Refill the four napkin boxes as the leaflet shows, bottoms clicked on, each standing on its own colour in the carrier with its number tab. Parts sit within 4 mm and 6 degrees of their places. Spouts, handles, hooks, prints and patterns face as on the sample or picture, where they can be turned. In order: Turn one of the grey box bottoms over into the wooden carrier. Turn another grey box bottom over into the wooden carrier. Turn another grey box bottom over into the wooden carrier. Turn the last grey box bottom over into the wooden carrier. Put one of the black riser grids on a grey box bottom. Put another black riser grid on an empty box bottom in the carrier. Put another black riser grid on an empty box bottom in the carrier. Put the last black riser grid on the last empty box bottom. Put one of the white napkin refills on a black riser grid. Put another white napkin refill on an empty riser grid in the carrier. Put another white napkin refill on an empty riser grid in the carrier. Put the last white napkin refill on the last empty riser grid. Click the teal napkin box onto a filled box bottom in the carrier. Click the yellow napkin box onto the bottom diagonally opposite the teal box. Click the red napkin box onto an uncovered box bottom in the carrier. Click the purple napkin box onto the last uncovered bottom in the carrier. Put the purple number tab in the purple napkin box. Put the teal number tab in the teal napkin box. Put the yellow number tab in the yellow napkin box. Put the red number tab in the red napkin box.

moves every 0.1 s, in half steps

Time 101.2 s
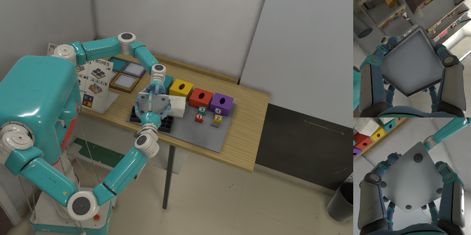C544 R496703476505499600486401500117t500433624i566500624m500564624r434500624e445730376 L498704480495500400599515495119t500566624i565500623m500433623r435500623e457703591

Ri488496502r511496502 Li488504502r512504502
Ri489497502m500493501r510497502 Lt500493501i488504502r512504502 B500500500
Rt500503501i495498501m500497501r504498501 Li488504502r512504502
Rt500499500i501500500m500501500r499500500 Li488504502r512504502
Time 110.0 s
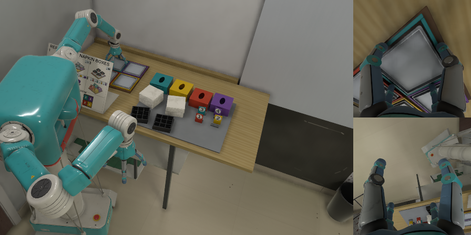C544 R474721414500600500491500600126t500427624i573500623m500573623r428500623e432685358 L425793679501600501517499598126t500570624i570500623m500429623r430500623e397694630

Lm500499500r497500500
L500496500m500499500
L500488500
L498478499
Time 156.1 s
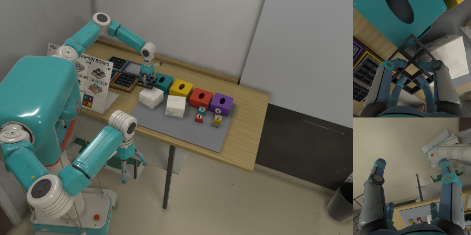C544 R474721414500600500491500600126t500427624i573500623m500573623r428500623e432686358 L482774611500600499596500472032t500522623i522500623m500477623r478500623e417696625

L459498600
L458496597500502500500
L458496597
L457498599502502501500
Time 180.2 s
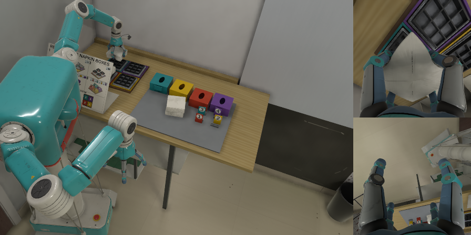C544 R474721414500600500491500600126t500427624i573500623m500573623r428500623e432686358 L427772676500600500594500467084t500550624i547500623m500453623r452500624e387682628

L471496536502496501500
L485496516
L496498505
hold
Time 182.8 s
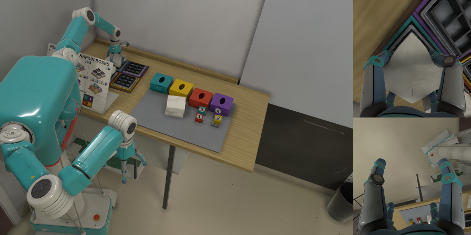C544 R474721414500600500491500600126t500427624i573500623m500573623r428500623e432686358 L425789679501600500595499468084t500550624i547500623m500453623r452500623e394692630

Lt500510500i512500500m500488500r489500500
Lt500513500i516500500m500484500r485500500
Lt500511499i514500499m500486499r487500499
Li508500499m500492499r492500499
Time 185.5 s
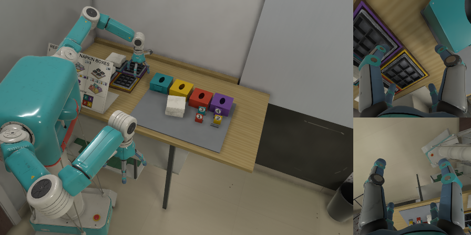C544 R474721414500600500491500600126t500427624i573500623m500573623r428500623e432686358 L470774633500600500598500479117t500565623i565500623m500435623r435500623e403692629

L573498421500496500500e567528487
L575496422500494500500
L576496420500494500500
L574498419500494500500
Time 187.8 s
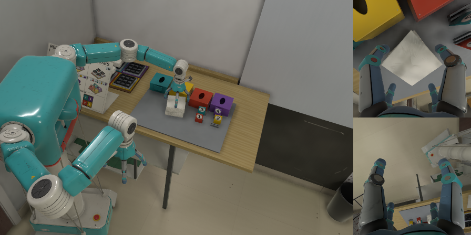C544 R474721414500600500491500600126t500427624i573500623m500573623r428500623e432685358 L528774572500600499600500493117t500565623i565500623m500435623r435500623e458711588

L497526503501498498500
L499542504
L499546502
L498536499
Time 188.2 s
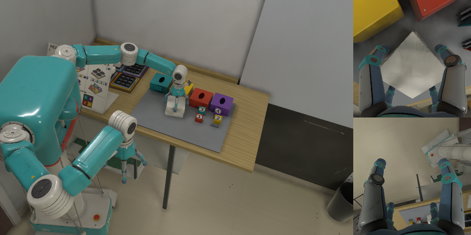C544 R474721414500600500491500600126t500427624i573500623m500573623r428500623e432685358 L528784573500600500600500494117t500565623i565500623m500434623r435500623e458715586

L498520499
L497506501
L497500501
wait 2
Lt500495500i495500500m500505500r505500500
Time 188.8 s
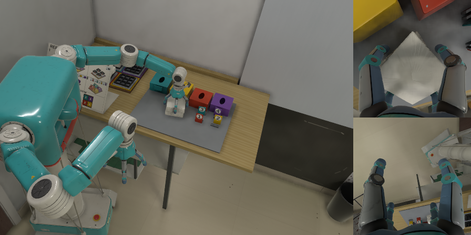C544 R474721414500600500491500600126t500427624i573500623m500573623r428500623e432685358 L528786573500600500600500494118t500565623i565500623m500434623r435500623e458717586

Lm500511500r506500500
Li495500500m500505500r506500500
Lt500497500i494500500m500505500r506500500
Lm500503500
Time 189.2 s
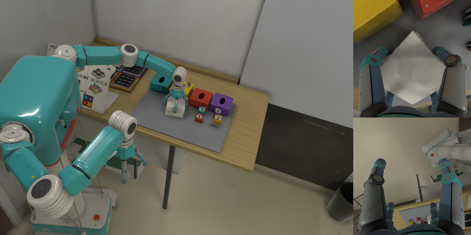C544 R474721414500600500491500600126t500427624i573500623m500573623r428500623e432685358 L528786573500600500600500494105t500560623i559500623m500442623r442500623e458717586

Lt500498500i496500500
Lt500497500
Lr502500500
Lt500497501i492500501m500508501r508500501
Lt500496501i490500501m500510501r510500501
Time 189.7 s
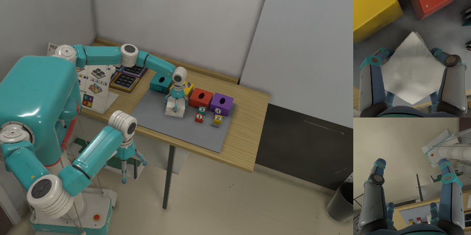C544 R474721414500600500491500600126t500427624i573500623m500573623r428500623e432685358 L528786573500600500600500494098t500556623i554500623m500445623r446500623e458717586

L498494499t500496500i491500500m500509500r510500500
L498486499r506500500
L497476501t500497500
L494456504
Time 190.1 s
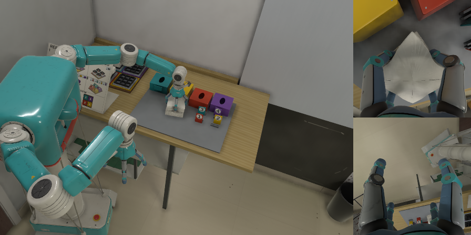C544 R474721414500600500491500600126t500427624i573500623m500573623r428500623e432685358 L528784573500600500600500494087t500553623i547500623m500453623r453500623e458716587

L489440506t500497500i498500500m500502500r502500500
L471442519500502500500
L450458534500504500500
L434478549500506500500
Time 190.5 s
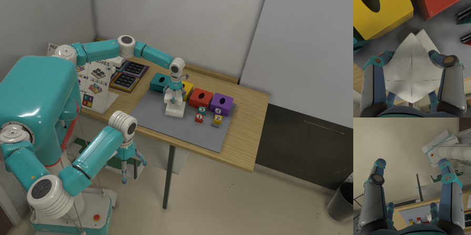C544 R474721414500600500491500600126t500427624i573500623m500573623r428500623e432685358 L522773577501600500600499492084t500551623i546500623m500454623r454500623e453709597

L421492555499508502500
L416496557497508501500e432474576
L417496558498508499500
L417496558500508500500
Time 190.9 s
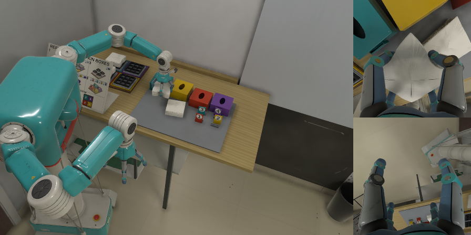C544 R474722414500600500491500600126t500427624i573500623m500573623r428500623e432686359 L505772590501600500599499486083t500550623i546500623m500454623r454500623e437703614

L417498558499508502500
L416498557499510502500
L417496558500508500500
L417496560500508500500
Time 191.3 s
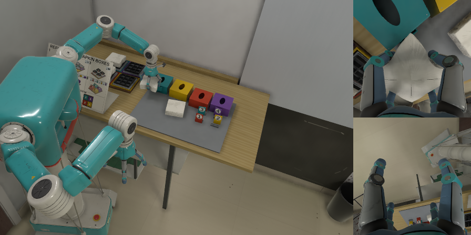C544 R474721414500600500491500600126t500427624i573500623m500573623r428500623e432686359 L486772603501600500598499480083t500550623i546500623m500454623r454500623e420698624

L417498560499508502500
L417498558499508502500
L417498558500508500500
L417496558500508500500
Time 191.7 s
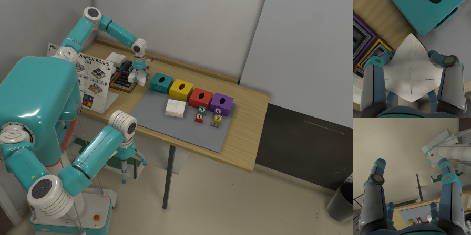C544 R474721414500600500491500600126t500427624i573500623m500573623r428500623e432686359 L468772616500600500596500473083t500550623i546500623m500454623r454500623e403690629

L417496558499508502500
L421498555499508502500
L427498551500508500500
L444498538500506500500
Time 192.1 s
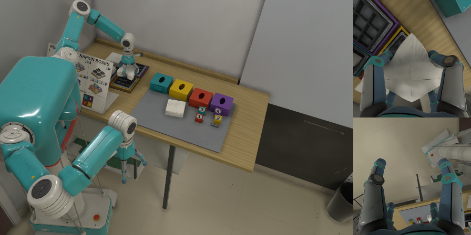C544 R474721414500600500491500600126t500427624i573500623m500573623r428500623e432686359 L451772628500600500595500467083t500550623i546500623m500454623r454500623e389682628

L465496525
L482498512
hold
hold
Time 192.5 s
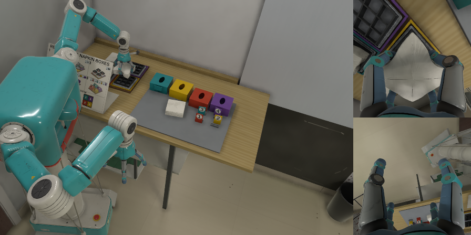C544 R474721414500600500491500600126t500427624i573500623m500573623r428500623e432686359 L446772631500600500594500466083t500550623i546500623m500454623r454500623e386680627

hold
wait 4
L500500500501502498500
L501506503
L500512504
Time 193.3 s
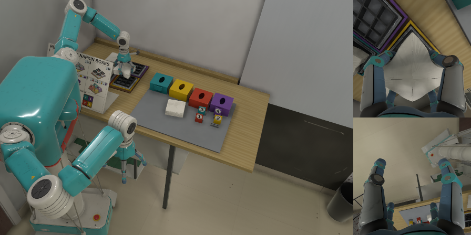C544 R474721414500600500491500600126t500427624i573500623m500573623r428500623e432686359 L446773632500600500594500465083t500550623i546500623m500454623r454500623e386680627

L500518504
L499538504
L497556501501500498500
L498554499
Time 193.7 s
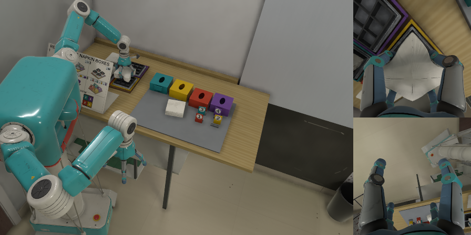C544 R474721414500600500491500600126t500427624i573500623m500573623r428500623e432686359 L447782632501600500594499465083t500550623i546500623m500454623r454500623e390683628

L498542499
L500526500
L500514500
hold
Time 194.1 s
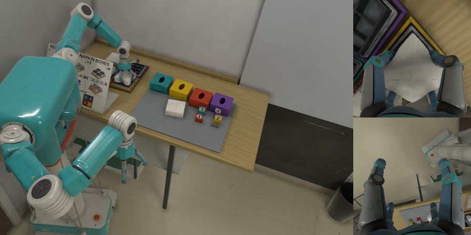C544 R474721414500600500491500600126t500427624i573500623m500573623r428500623e432686359 L447789632501600500594499465083t500550623i546500623m500454623r454500623e393687629

hold
hold
Lt500501500i501500500m500499500r499500500
Lt500506501i508500501m500492501r492500501
Lt500513500i516500500m500484500r484500500
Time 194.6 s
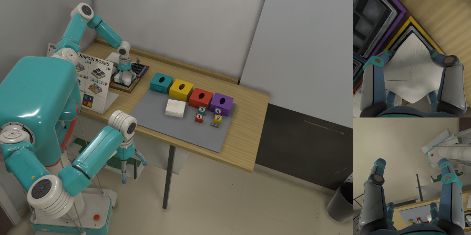C544 R474721414500600500491500600126t500427624i573500623m500573623r428500623e432686359 L447789632501600500594499465091t500554624i550500624m500450624r450500624e393687629

Lt500513500i517500500m500483500r483500500
Lt500509499i512500499m500488499r488500499
hold
hold
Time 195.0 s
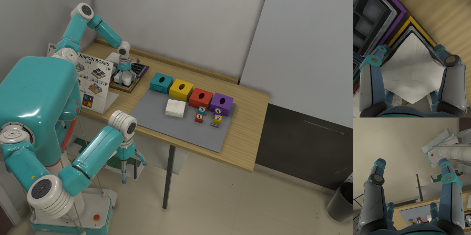C544 R474721414500600500491500600126t500427624i573500623m500573623r428500623e432686359 L447789632501600500594499465116t500565623i564500623m500436623r436500623e393687629

hold
hold
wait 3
L497492501
L497482501
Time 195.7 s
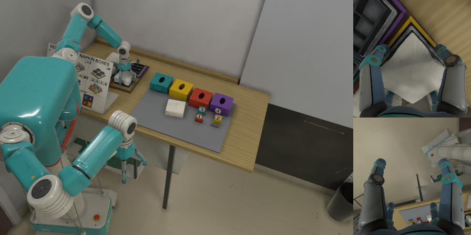C544 R474721414500600500491500600126t500427624i573500623m500573623r428500623e432686359 L447789632501600500594499465117t500565623i565500623m500435623r436500623e392686629

L501464498
L506444496
L518440488
L536450473500498500500
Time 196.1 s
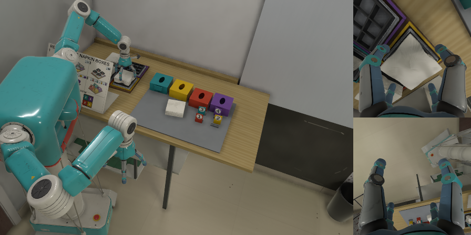C544 R474721414500600500491500600126t500427624i573500623m500573623r428500623e432686359 L449778631501600500594499465117t500565623i565500623m500435623r436500623e389683628

L555468459499496502500
L570486446499494502500
L579496441500494500500
L581498439500494500500e572534498
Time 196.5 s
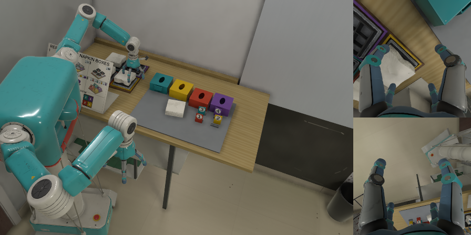C544 R474721414500600500491500600126t500427624i573500623m500573623r428500623e432686359 L463775620501600500595499469117t500565623i565500623m500435623r436500623e399689629

L579498441500494500500e576530491
L581496439501494498500e576538487
L579498441500494500500e576538480
L579498441500494500500
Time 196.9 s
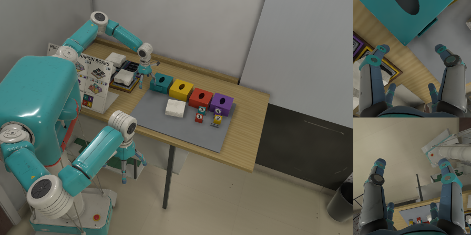C544 R474721414500600500491500600126t500427624i573500623m500573623r428500623e432686358 L481775607500600500596500474117t500565623i565500623m500435623r436500623e416697626

L581496439501496498500
L580496439500496500500
L579496441500494500500
L579498441501494498500
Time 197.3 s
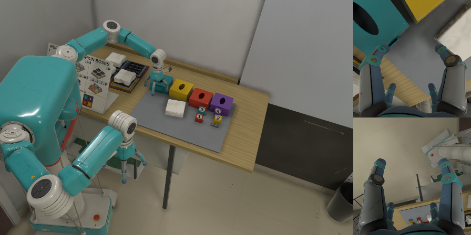C544 R474721414500600500491500600126t500427624i573500623m500573623r428500623e432686358 L500774593500600500597500478117t500565623i565500623m500435623r436500623e434703617

L579498441501494498500
L580496439500494500500
L577496440500494500500
L573496445501496498500
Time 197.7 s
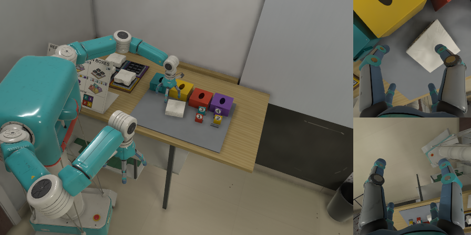C544 R474721414500600500491500600126t500427624i573500623m500573623r428500623e432685358 L518774580500600499598500482117t500565623i565500623m500435623r436500623e450708601

L560496455501496498500
L542496469
L524498482
hold
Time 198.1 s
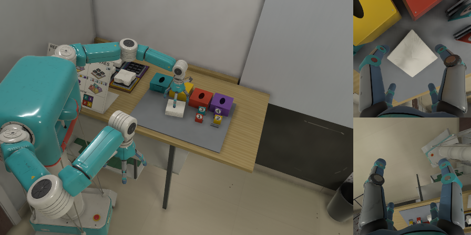C544 R474721414500600500491500600126t500427624i573500623m500573623r428500623e432685358 L528774572500600500599500484117t500565623i565500623m500435623r436500623e458711588

hold
L497496501
hold
hold
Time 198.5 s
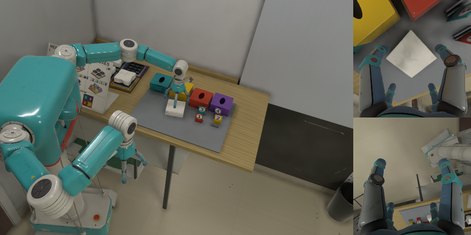C544 R474721414500600500491500600126t500427624i573500623m500573623r428500623e432685358 L528774572500600500599500484117t500565623i565500623m500435623r436500623e458711588

L499510502i501500500r499500500
L499526504500498500500
L498550506
L498564506
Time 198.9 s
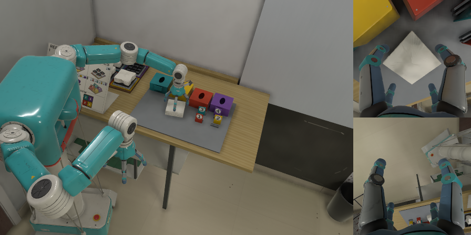C544 R474721414500600500491500600126t500427624i573500623m500573623r428500623e432685358 L528783573500600500599500485117t500565623i566500623m500435623r435500623e458714587

L499564502
L498554499
L498536499
L497518501
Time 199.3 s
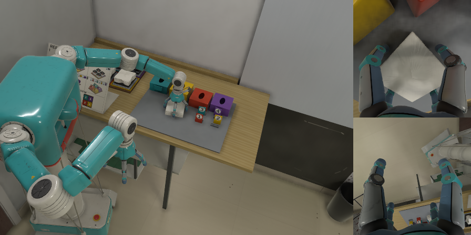C544 R474721414500600500491500600126t500427624i573500623m500573623r428500623e432686358 L528794573500600500599500485117t500565623i566500623m500435623r435500623e459721583

L498506499
hold
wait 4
L497496501
hold
